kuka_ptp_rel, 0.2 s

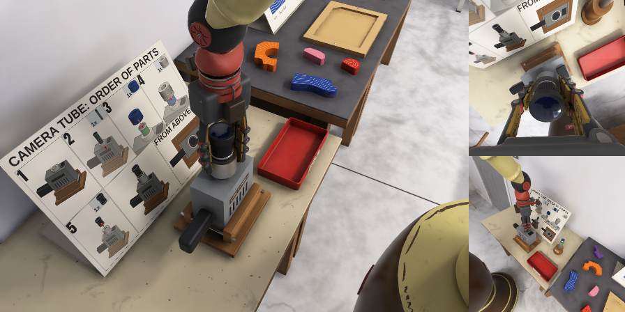R joints -2 7 34 101 0 37 -161, 524 24 193, 0 0 -100, -29 -96 0, 54. Torso joints 263. Camera 213 402 756, 39 -53 -75, -80 -60 0

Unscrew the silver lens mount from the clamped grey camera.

PTP_REL {A1 0.02, A2 0.07, A3 -0.03, A4 -0.08, A5 0.09, A6 0.14, A7 -3.11}
GRIP(69.1)
